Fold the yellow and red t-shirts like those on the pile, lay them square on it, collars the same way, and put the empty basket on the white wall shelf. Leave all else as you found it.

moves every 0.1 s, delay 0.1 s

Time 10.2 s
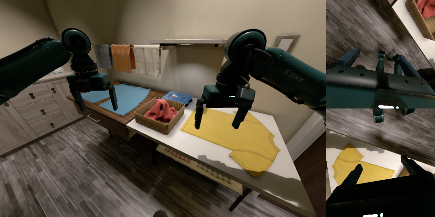C532 R538561318500600500400500499110e602540295 L436558340501600500600499502110e389536292 E499531

hold
L502501496
L504501489e494493493
L506502480e491487489
L508503474e489486486
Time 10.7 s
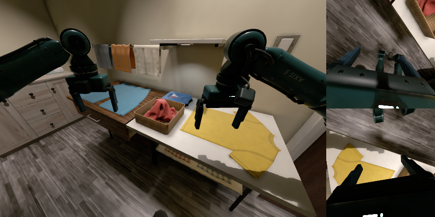C532 R539560318500600500400500499110e602540295 L437559337501600500600499502110e388535291 E499531

L510504471e489486485
L510504471e491484485
L510503472e493488488
L509503473e495495492
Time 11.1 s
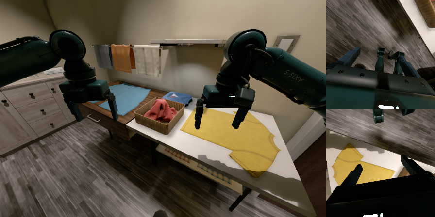C532 R538561318500600500400500499110e602540295 L441560325500600500600500502110e383529285 E499531

L508503478500501501500e496498495
L506503483e498498497
L503502490
L501501496
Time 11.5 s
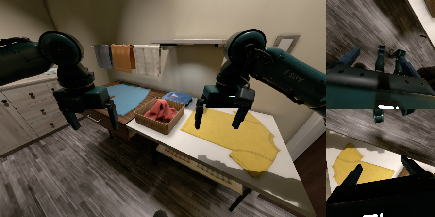C532 R538561318500600500400500499110e602540295 L444562317499600501600501501110e381528282 E499531

hold
hold
B501500499
B505499492
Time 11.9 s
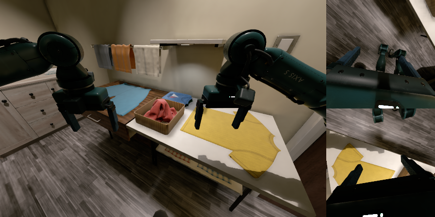C532 R538561318500600500400500499110e602540295 L445562316500600500600500501110e381528282 E499531

L500500500 B512498479
B521496464
B529494452
B535492441
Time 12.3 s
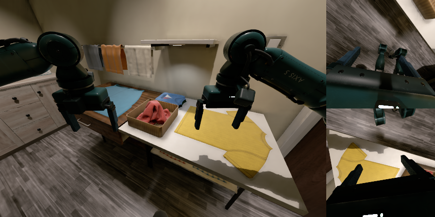C531 R539561318500600500400500499110e600540296 L445562316500600500600500501110e380528278 E499531

B540490433
B543489427
B544489425
B544489425
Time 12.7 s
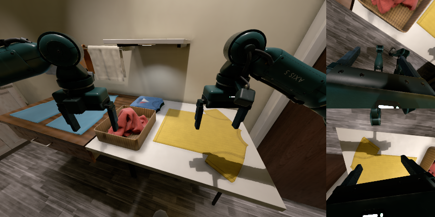C532 R539561318500600500400500499110e599540296 L445562316500600500600500501110e379528276 E499531

B542490428
B539491434
B534492442
B527494454
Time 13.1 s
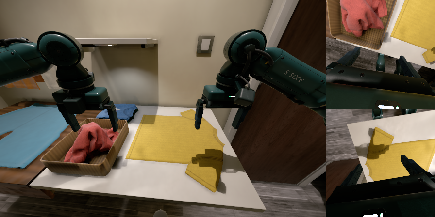C532 R538561318500600500400500499110e600540296 L445562316500600500600500501110e380528277 E499531

B520496466
B511498480
hold
hold
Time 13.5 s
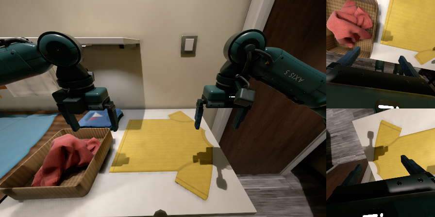C532 R538561318500600500400500499110e602540295 L444562316500600500600500501110e381528281 E499531

hold
hold
hold
hold
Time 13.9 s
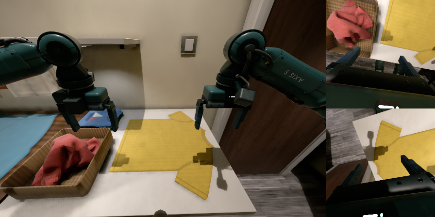C532 R538561318500600500400500499110e602540295 L445562316500600500600500501110e381528282 E499531

R499505508502500500494e501498499 L502508502501500500493
R498511516504500500484e501494498 L505517505501500500480
R496516524505500500500e502491497 L507524509502500500500
R495518529506500500489e501491498 L508528512503500500479
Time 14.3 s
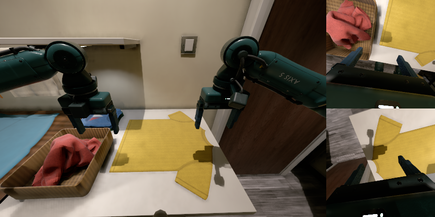C532 R538564322500600503400500499094e602539295 L446567318500600501600500501094e381529282 E499531

R495519532507500501500e498496501 L508529515503500500500
R495519533508499501489e496504504 L508527516503500499484
R495518533508499500500 L508524517503500499500
R494517532507500500492 L507522518503500500490
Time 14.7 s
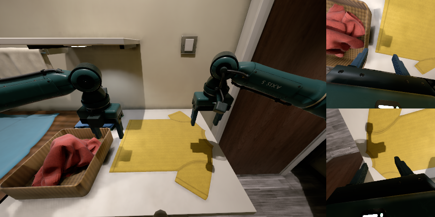C532 R536572336500599513400500499075e601537296 L449578324500600506600500501066e383533286 E499531

R494516533507500501500 L507518519503500500500
R494516533507500501496 L507515520503500500500
R494515534506500500500 L505512523503500500500
R493514534506500500497 L504511526503500500496
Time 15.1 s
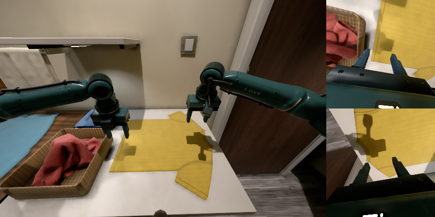C532 R534578350500597523400500499064e597541299 L452586332500600509600500502059e386536290 E499531

R493513535506500500500 L503509530503500500500
R493512535506500500496 L503508532503501500497
R493512535506500500500 L501508534
R492512535506500501496 L500507535502500500500e515501511
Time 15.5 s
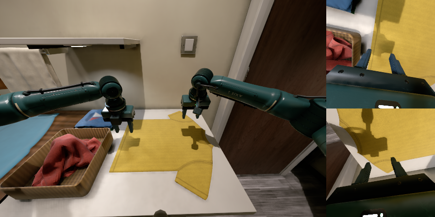C532 R531584365500595530400501499057e591543303 L453590345500599513600500501052e391539294 E499531

R492511535506500501500 L500507536503500500500e514502510
R493512535505500500497 L500507537503500500496e516504511
R493512535506500500500 L499508537503500500500e517505511
R493513535506500500496 L499508537503500500500e519503511
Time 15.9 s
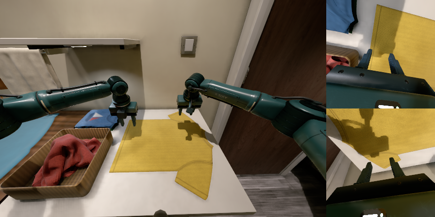C532 R528589380500593537400500499050e583546307 L453593361500599516600500501048e398540299 E499531

R493513534506500500500 L499508535503500500500
R493514534505500501500 L500510534503500500497
R493516533505500501500 L500512532503500500500
R494517532506500500500 L500514530503500500500
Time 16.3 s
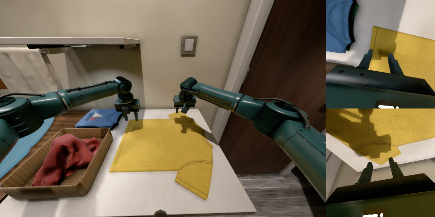C532 R525595394499590544400500499046e573549310 L453596376499598520600500501045e407542304 E499531

R494518530505500500500 L500515528
R495517527504500500503 L500515525502500500500
R496514522504500501500 L500513520502500500500
R497510516503500501496 L500509514502500500500
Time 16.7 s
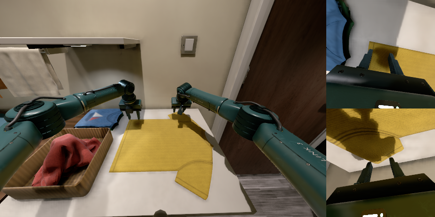C532 R523602406500587549400501499049e561553312 L453602387499597523600500501045e417547308 E499531

R498505508502500500500 L500505507
hold
R500500500
hold
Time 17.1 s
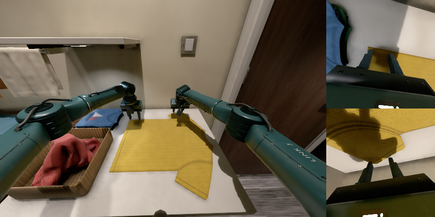C532 R523604409500586552400500499045e555555313 L452604390500597524600500501045e420549309 E499531

hold
hold
R500502500 L500501501
R500503501 L500503501
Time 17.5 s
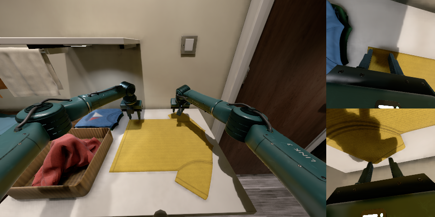C532 R523604409500586552400500499045e555555313 L452604390499597524600500501045e420549309 E499531

R500505501 L500506501
R499505501 L500507501
R499506501 L499507501
R499506502 L499507500
